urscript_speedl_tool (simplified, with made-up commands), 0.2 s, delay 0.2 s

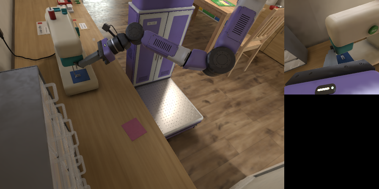R -208 448 542, -84 49 -23, -27 0 96, 0. Camera 625, 9 75 66, 99 -11 0

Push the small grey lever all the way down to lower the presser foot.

speedl(in_tool([0.007, 0.002, -0.069, 0.00, 0.00, 0.00]), a=5)
rq_move(254)
